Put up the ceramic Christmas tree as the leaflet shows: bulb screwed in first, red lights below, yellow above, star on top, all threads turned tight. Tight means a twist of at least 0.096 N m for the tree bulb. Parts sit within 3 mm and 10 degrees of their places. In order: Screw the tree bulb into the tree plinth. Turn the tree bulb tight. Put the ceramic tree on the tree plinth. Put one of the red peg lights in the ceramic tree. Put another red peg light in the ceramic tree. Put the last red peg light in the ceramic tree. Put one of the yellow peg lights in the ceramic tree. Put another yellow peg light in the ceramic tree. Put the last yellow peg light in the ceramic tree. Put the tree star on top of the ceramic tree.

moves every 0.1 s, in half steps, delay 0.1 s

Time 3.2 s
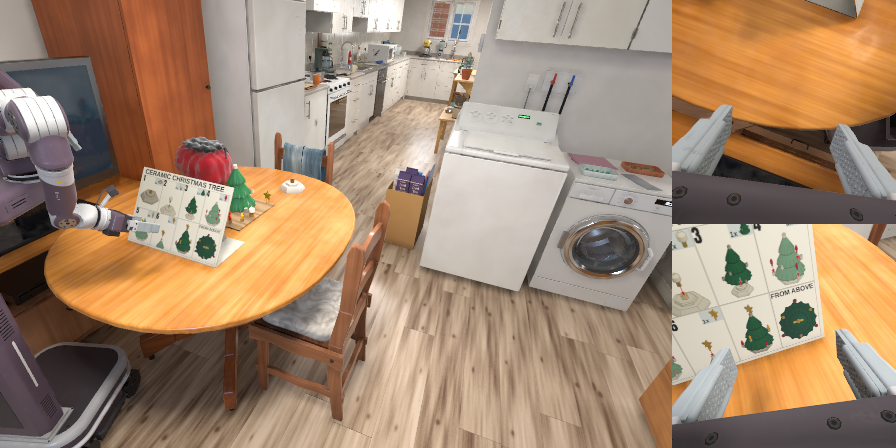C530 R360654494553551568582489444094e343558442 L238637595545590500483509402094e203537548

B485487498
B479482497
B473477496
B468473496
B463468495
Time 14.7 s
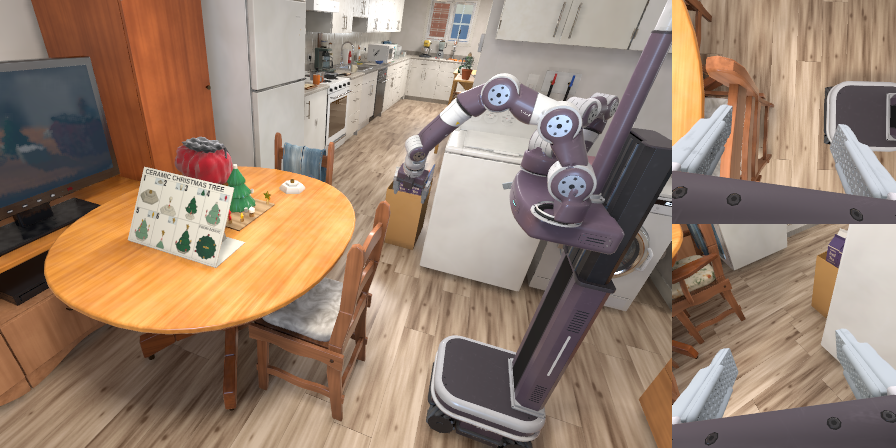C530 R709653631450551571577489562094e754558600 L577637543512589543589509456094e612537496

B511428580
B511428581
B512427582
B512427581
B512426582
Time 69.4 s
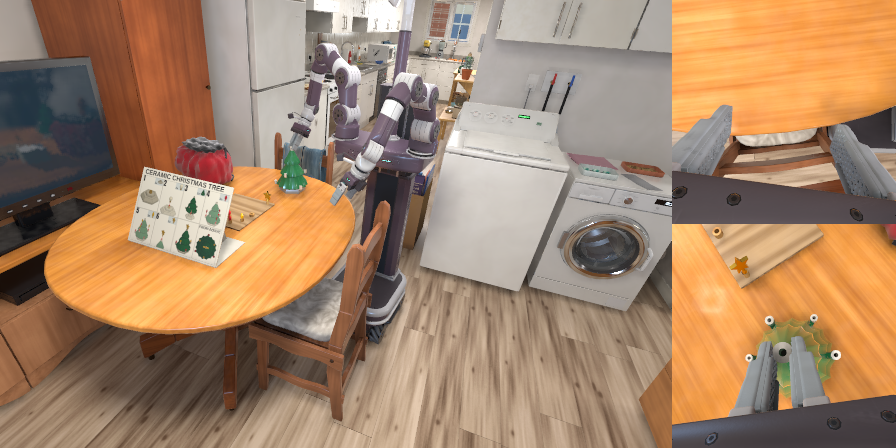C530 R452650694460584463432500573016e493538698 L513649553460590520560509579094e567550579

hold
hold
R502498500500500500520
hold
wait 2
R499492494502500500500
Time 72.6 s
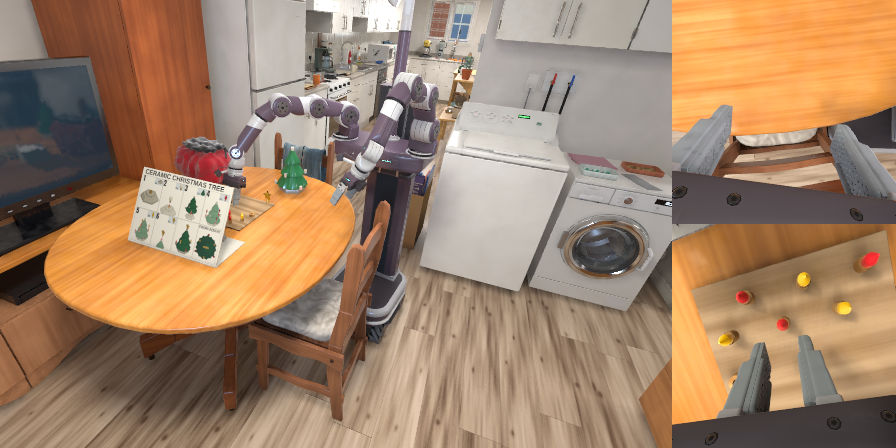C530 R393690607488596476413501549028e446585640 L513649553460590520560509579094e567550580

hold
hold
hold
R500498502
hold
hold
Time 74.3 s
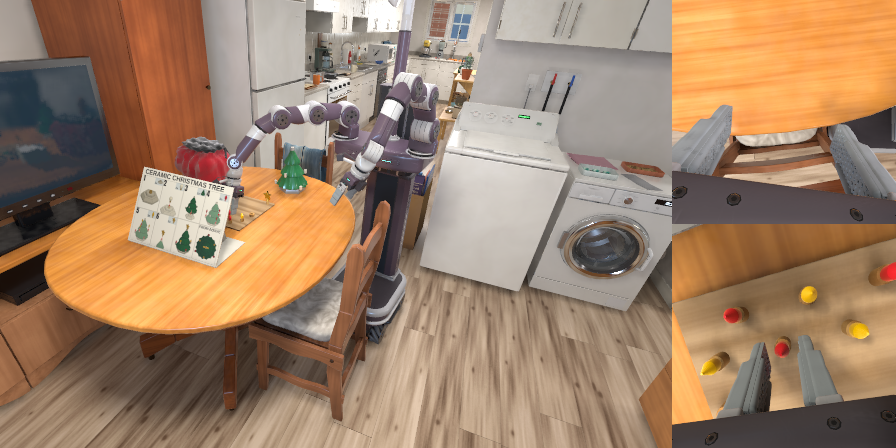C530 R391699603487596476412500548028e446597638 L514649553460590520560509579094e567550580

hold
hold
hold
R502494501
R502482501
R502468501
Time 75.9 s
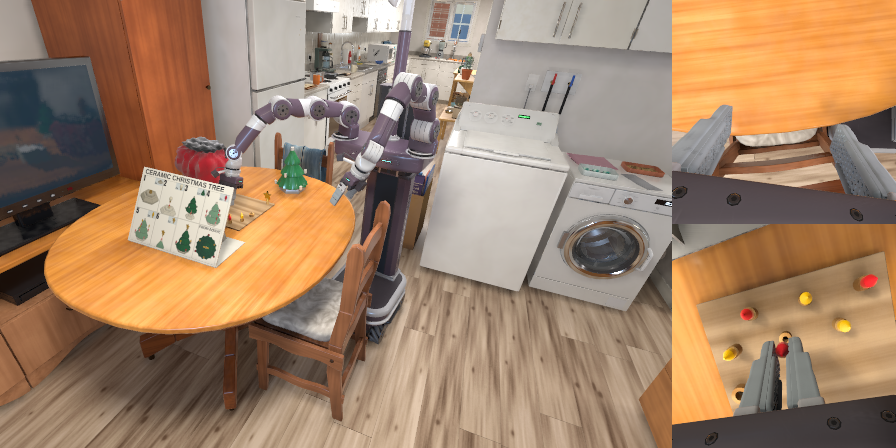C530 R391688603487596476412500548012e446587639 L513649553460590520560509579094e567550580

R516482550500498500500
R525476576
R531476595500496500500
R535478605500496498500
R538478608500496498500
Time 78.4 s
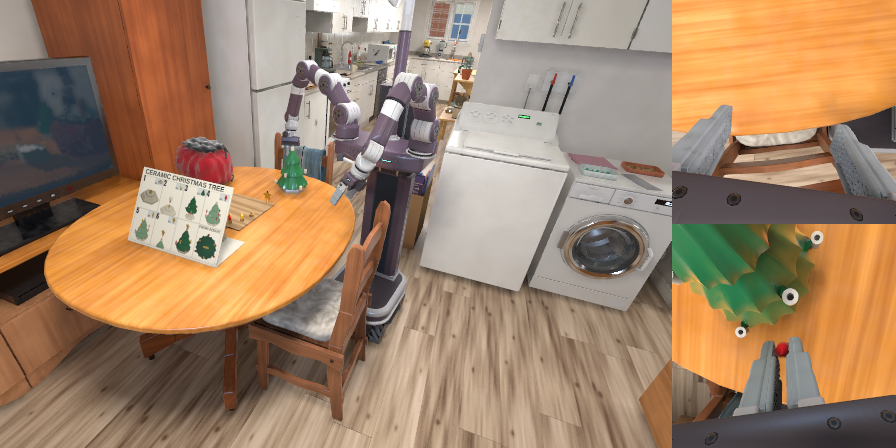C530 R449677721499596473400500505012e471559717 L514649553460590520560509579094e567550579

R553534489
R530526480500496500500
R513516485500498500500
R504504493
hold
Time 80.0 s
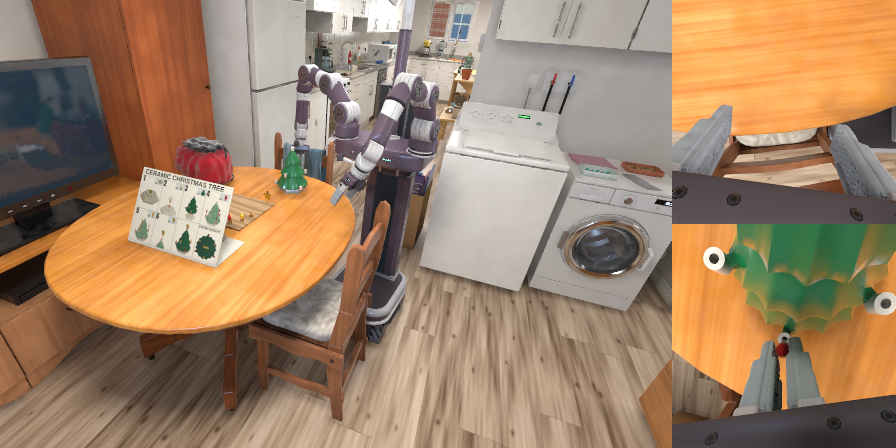C530 R461687716501596474400501499012e471563720 L514649553460590520560509579094e567550579

R501508498
R502508500
R502508500
R502508500
R502508500
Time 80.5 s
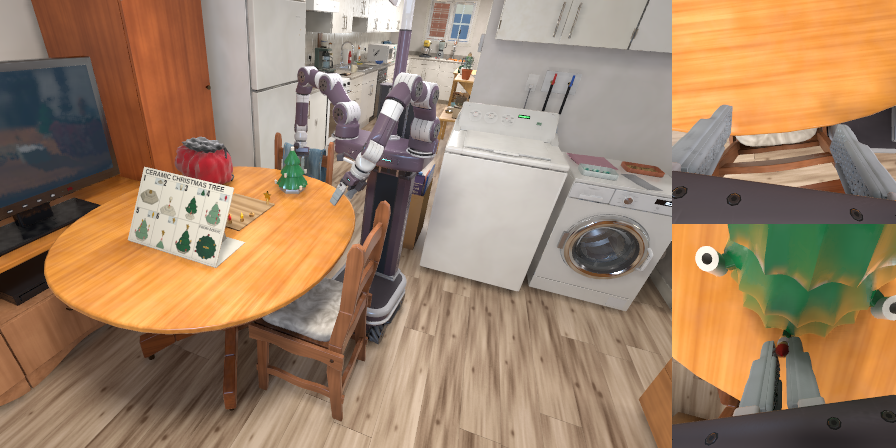C530 R461689715501596473400501499012e471566721 L514649553460590520560509579094e567550579

R502508501502500501500
R502510500
R502510500
R502508500
hold
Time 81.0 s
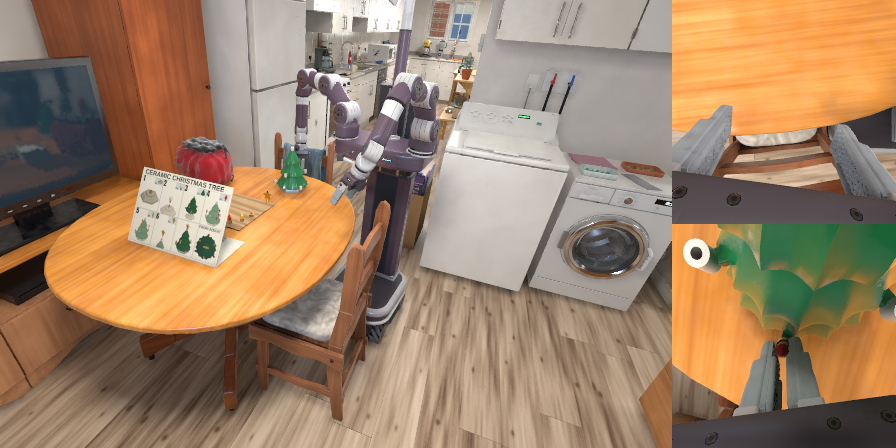C530 R461692715501597474400501499012e470568721 L514649553460590520560509579094e567550579

hold
hold
R502498500500500500510
R502500500500500500508
hold
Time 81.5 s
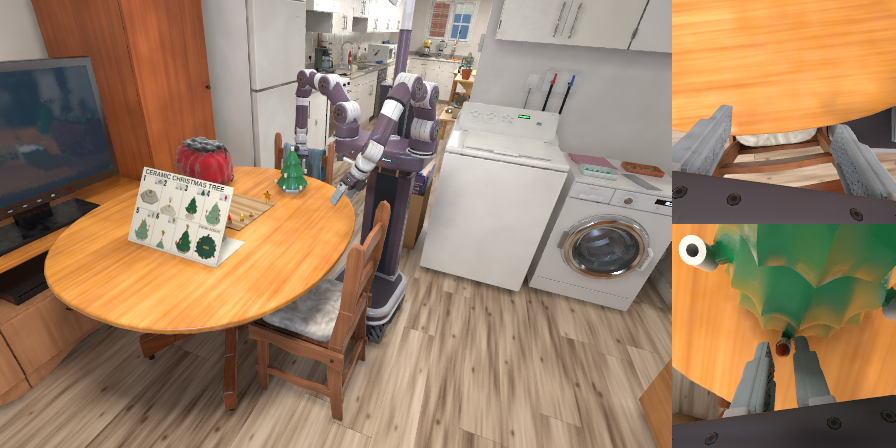C530 R461693715501597474400501499022e470569721 L514649553460590520560509579094e567550579

hold
R498484507500494502500
R494462516503486503500
R486438518508470508500
R476414510513452513500
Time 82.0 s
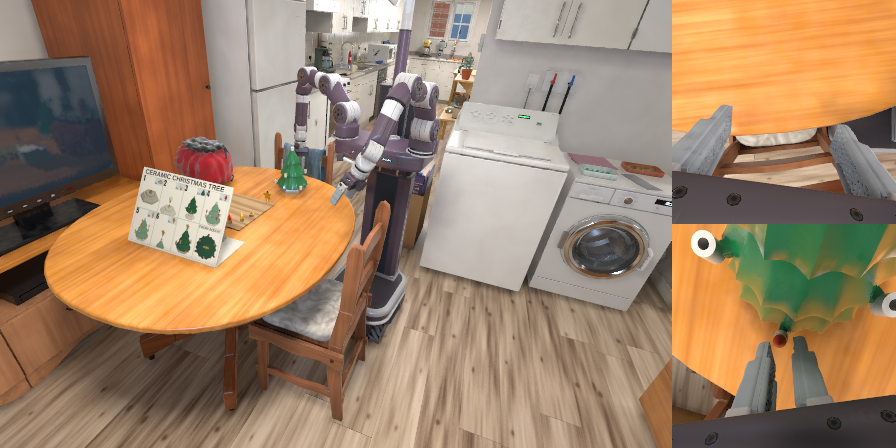C530 R460689717501597475400500495020e471566721 L514649553460590520560509579094e567550579

R468404497515440513508
R466404486517434512500
R464410480517430512500
R463416474517430510500
R464428470516430508500
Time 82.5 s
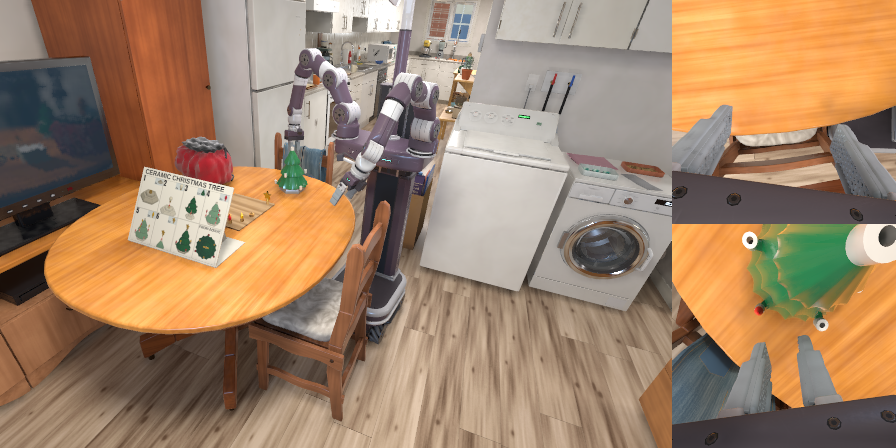C530 R451664715498600491421493439028e474544705 L514649553460590520560509579094e567550579

R462436464516428506500
R463448459515430505500
R462460454515430503500
R463472447515430501500
R462484443515430501500
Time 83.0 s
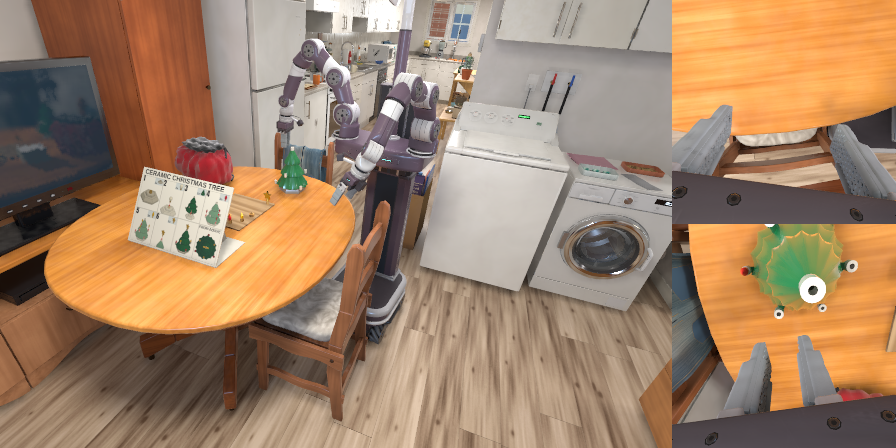C530 R440650704495600505475504403028e477534689 L514649553460590520560509579094e567550579

R462498437515430501500
R463510431514430499500
R461522425514430499500
R462530421512430499500
R464538418512428499500
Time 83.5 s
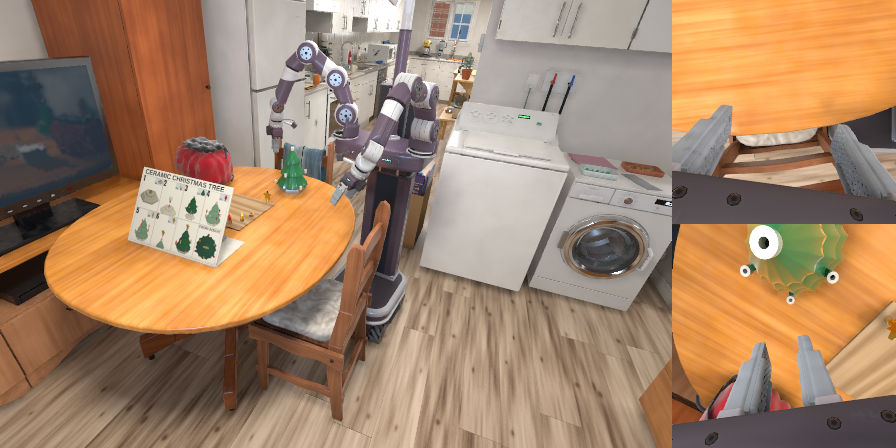C530 R430652685490598515538518409028e472535676 L514649553460590520560509579094e567550579

R463542416512430499500
R465544414512430499500
R465544414514430499500
R465542416514430499500
R467538415512428499500
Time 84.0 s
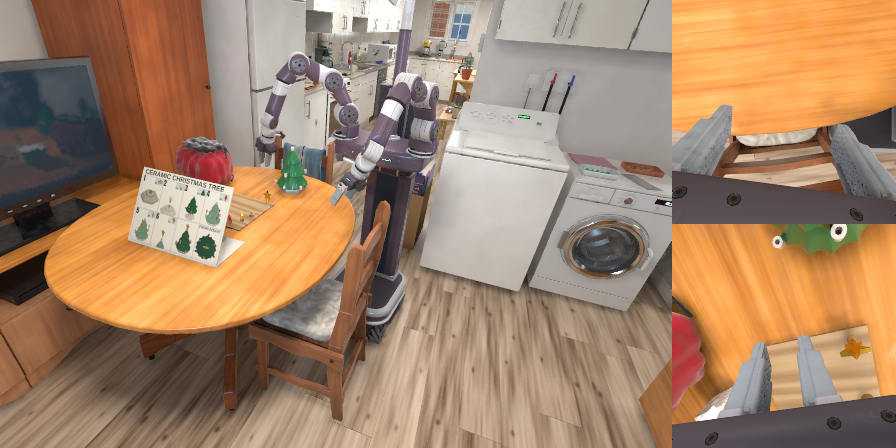C530 R420662665482597519582525448028e464546660 L513649553460590520560509579094e567550580

R470534417513428501500
R472528416513430503500
R474524418515430503500
R476522419515430505500
R477520421515430505500
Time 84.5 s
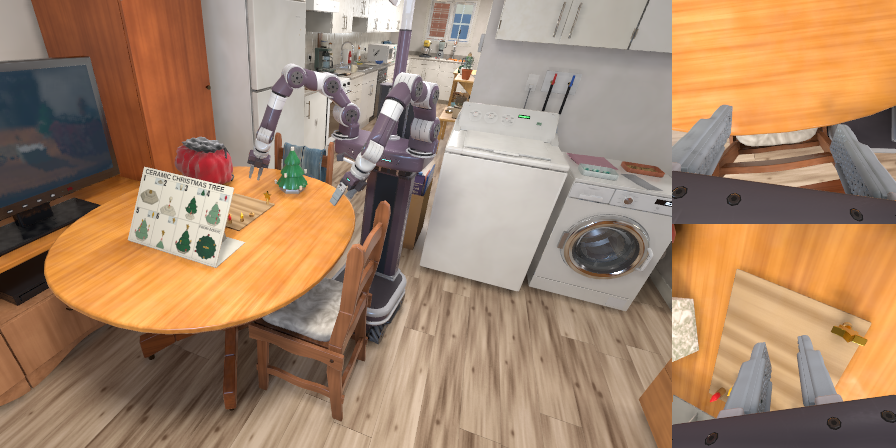C530 R411672640469594516594528519028e460556646 L514649553460590520560509579094e567550580

R479518423516430506500
R483516420518430506500
R485516419518432508500
R487516419521432509500
R489518420521432509500
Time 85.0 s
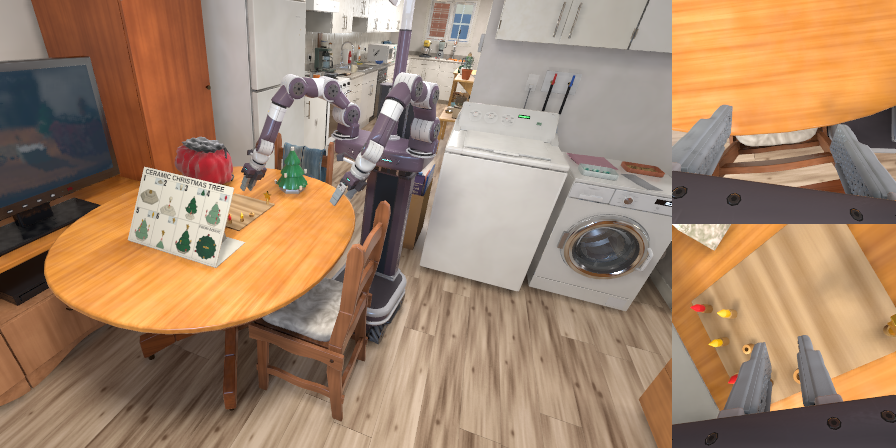C530 R407676620457590509566524571028e461565634 L514649553460590520560509579094e567550580

R489520418521432509500
R489524420521434511500
R488526425522438513500
R486530431519446512500
R483532448517458510500
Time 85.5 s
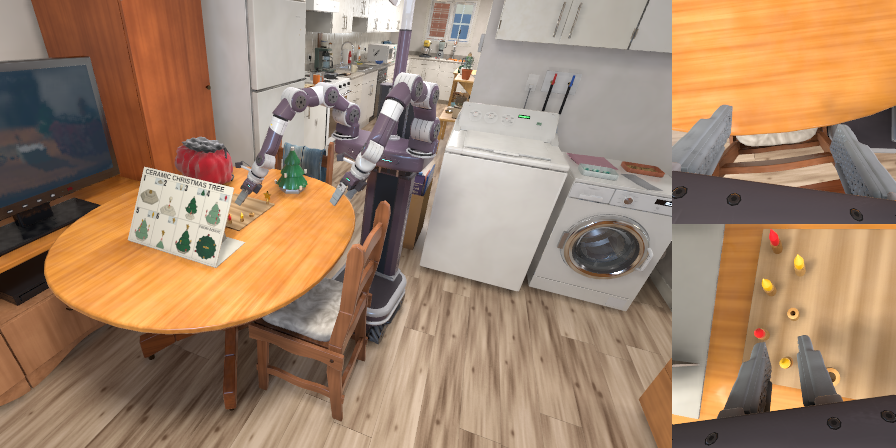C530 R403683597446584497506507600028e463575624 L514649553460590520560509579094e567550580

R482532467510474508500
R486522485503486503500
R495510495
hold
R501498504
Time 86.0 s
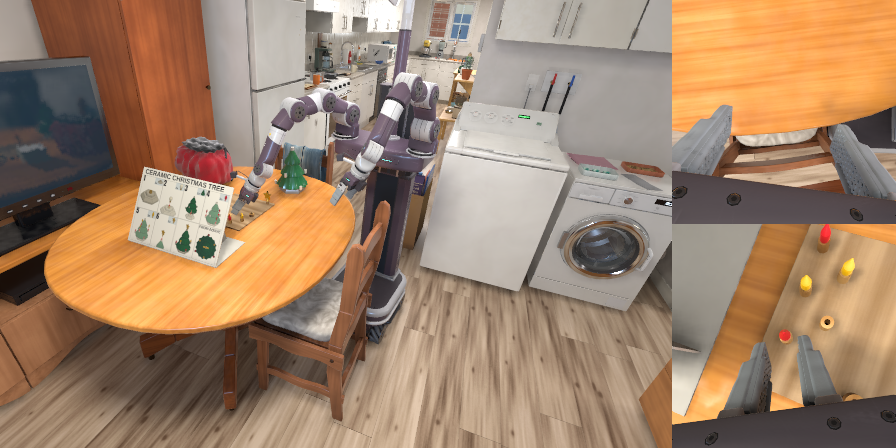C530 R400689590443582493489500599028e462585620 L513649553460590520560509579094e567550580

hold
hold
R494514501500502502500
R485528499
R482532500
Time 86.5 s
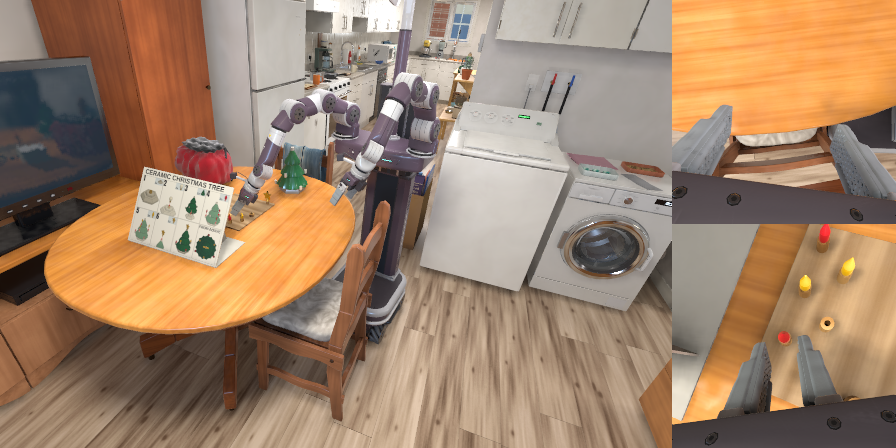C530 R399692590443582494490500599028e462586620 L514649553460590520560509579094e567550580

R484532500
R490528500500500500500
R496522501
R500510500
hold
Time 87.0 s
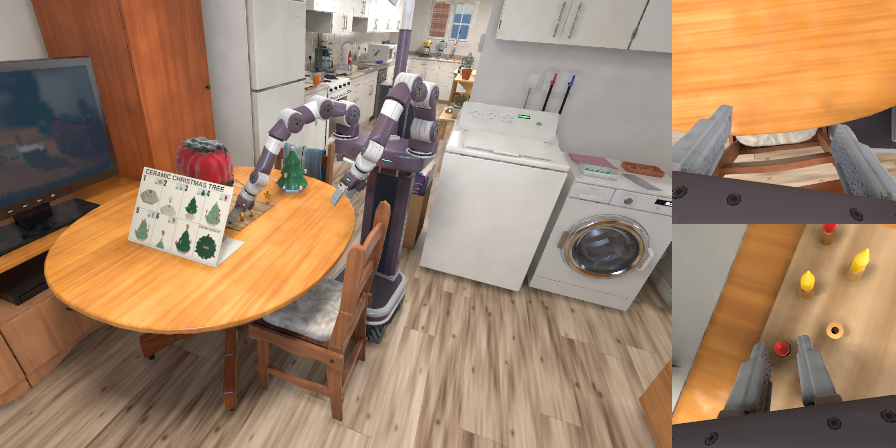C530 R395700590443582494490500599028e460596620 L514649553460590520560509579094e567550580

hold
R502498501500500500472
hold
hold
hold
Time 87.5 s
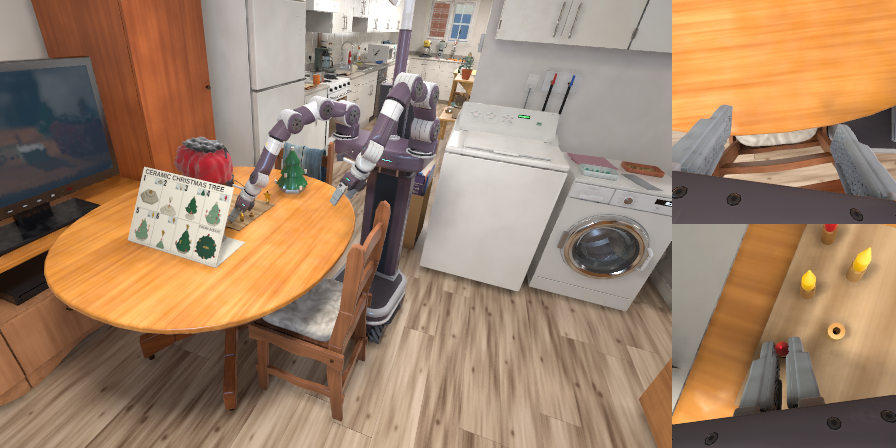C530 R395700590443582494490500599012e460597620 L514649553460590520560509579094e567550580

R504494501
R502482501
R502468501
R502458501
R502456501
R502464501
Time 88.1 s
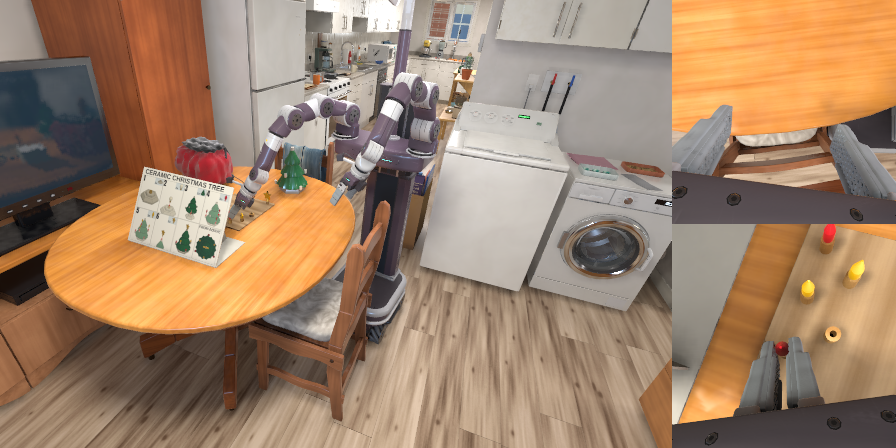C530 R395694590443582494490500599012e460591620 L514649553460590520560509579094e567550580

R502472501
R502484501
hold
hold
R518488522500510502500
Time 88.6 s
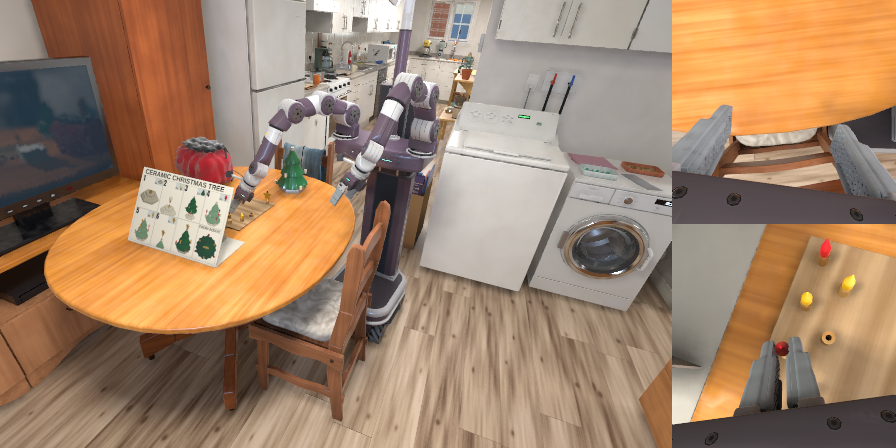C530 R395689590443582494490500599012e460586621 L514649553460590520560509579094e567550580

R534476545502522501500
R553472567502534500500
R570476584501542498500
R583480589504546499500
R587484588504546499500
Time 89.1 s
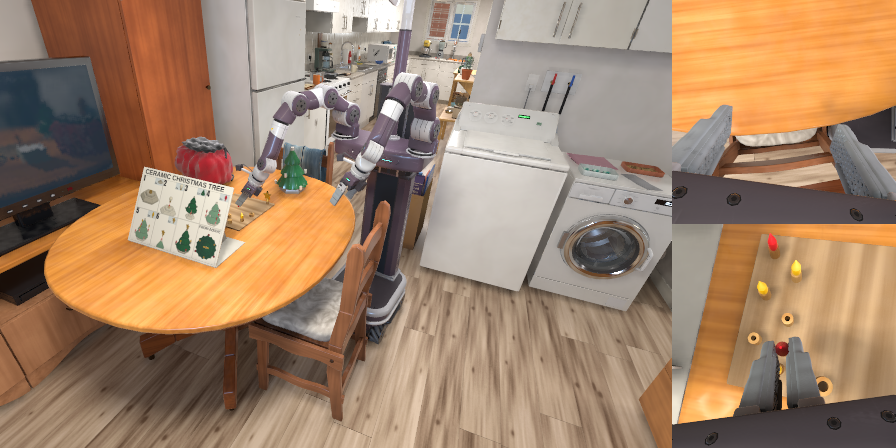C530 R405684602443582506511500599012e464577622 L514649553460590520560509579094e567550580

R591488589503544497500
R591490589503542497500
R589494590503542497500
R588498592503542497500
R588500594503542497500
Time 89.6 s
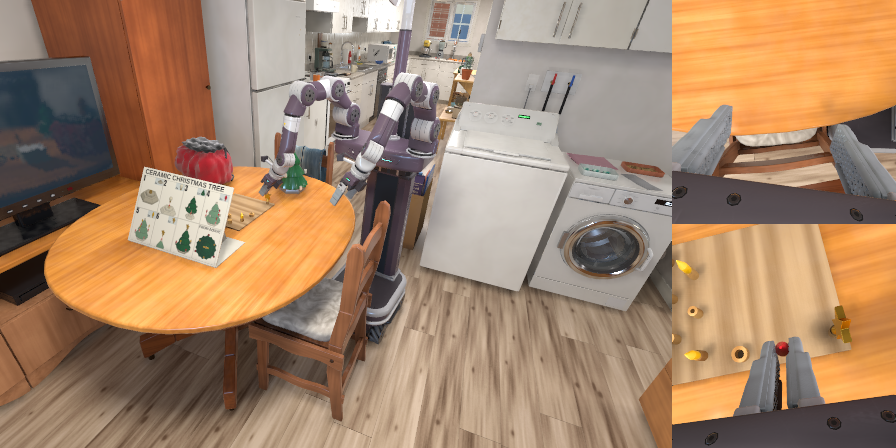C530 R427682624451583528548499588012e472568624 L514649553460590520560509579094e567550580

R586500592501544498500
R588500592501544498500
R590500591501544498500
R591500589501546498500
R590502585501546498500
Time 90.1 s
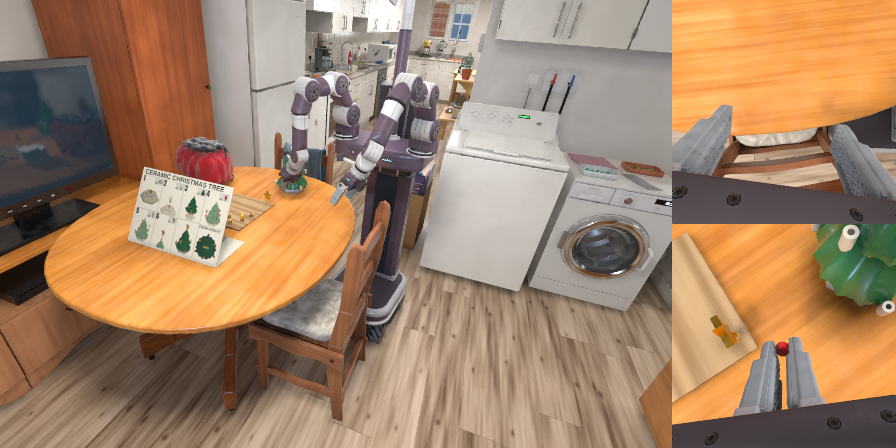C530 R450682648467583544577497564012e475565628 L514649553460590520560509579094e567550580

R578508578501540498500
R562512571501532498500
R537514559501520498500
R517512543500510500500
R506508523500504500500
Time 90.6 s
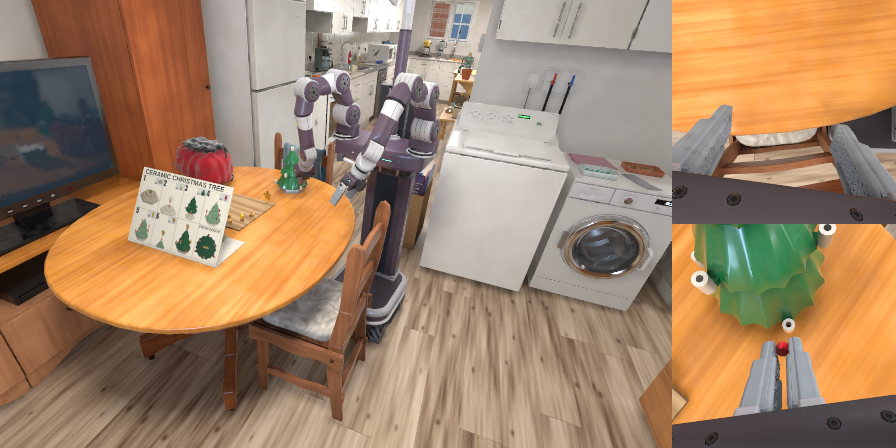C530 R467685667483584552593496537012e474568635 L514649553460589520560509579094e567550580

R502502508
hold
hold
R501498504
R500500508
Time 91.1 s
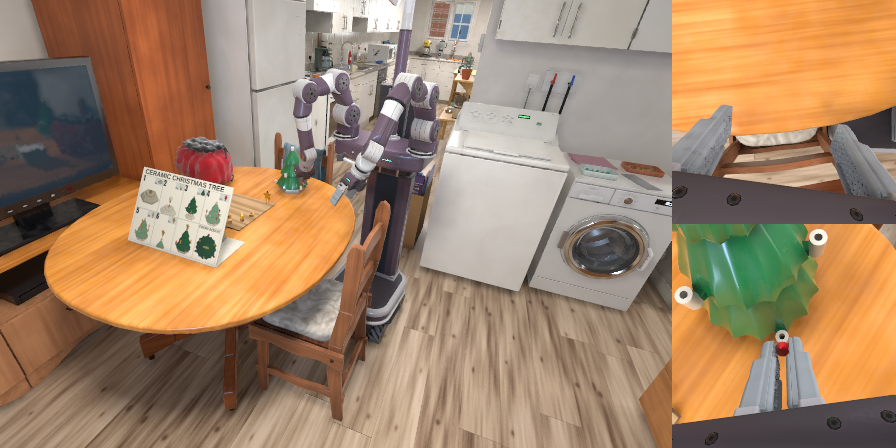C530 R467686670484583553593495535012e473569637 L514649553460590520560509579094e567550579

R498500511
R498500511
R498500509
R498500509
R498500511
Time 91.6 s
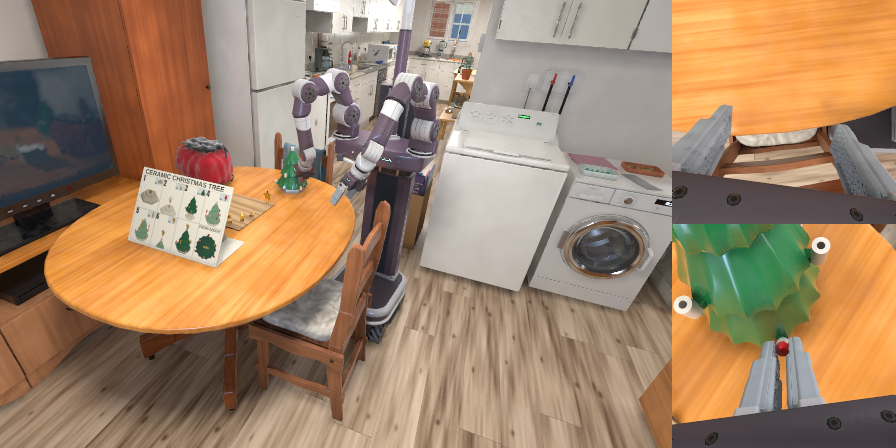C530 R466687672484584553593495535012e472569639 L514649553460590520560509579094e567550580

R500504508
R499506506
R501508504
R500508502
R502508501
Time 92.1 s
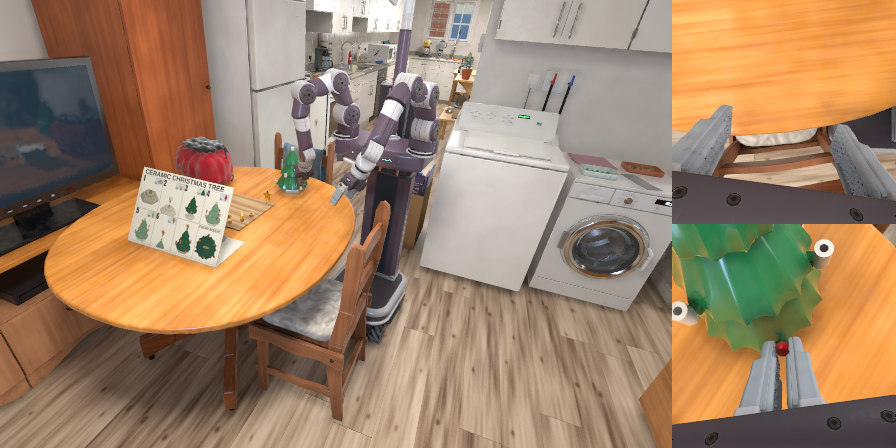C530 R466688674484583553593495535012e471571641 L514649553460590520560509579094e567550580

R502508501
R502508501
R502508500
R502498501
hold
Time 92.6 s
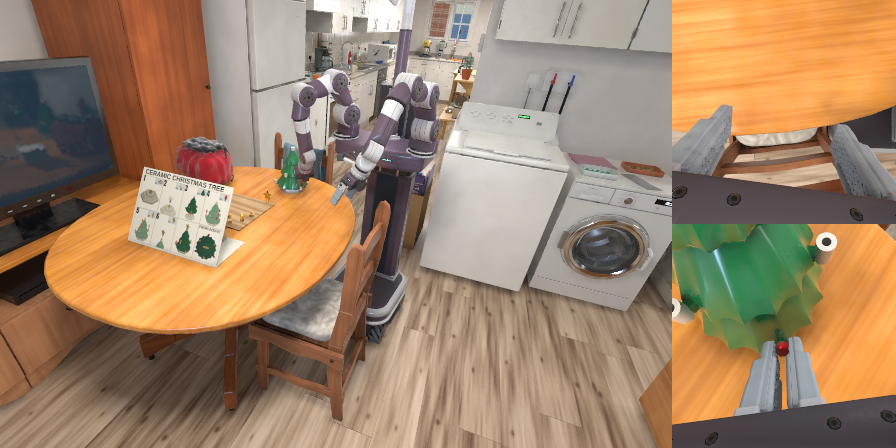C530 R466690674484583553593496535012e471573640 L514649553460589520560509579094e567550580

hold
hold
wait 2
R502500500
R502502500
R502506500
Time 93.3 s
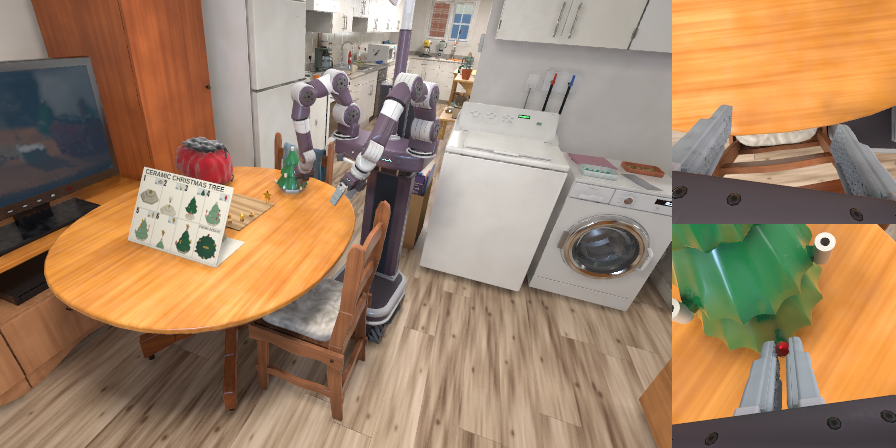C530 R466690674484583553593495535012e471573641 L514649553460590520560509579094e567550580

R502498501500500500500
R500498500
hold
hold
hold
